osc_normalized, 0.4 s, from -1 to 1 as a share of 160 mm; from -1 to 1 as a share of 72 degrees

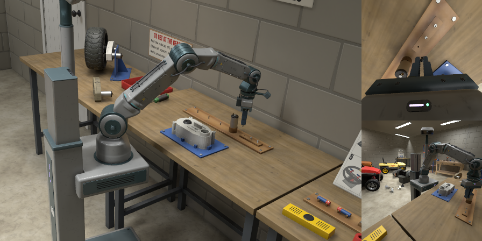R 647 -106 96, 0 0 -100, -59 -81 0, 8. Base. Camera -498 -1463 888, 47 78 -42, 87 -48 7

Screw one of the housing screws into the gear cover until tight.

[-0.383, 0.018, 0.141, 0.004, 0.000, 0.205, 1.00, 0.000, 0.000, 0.000]
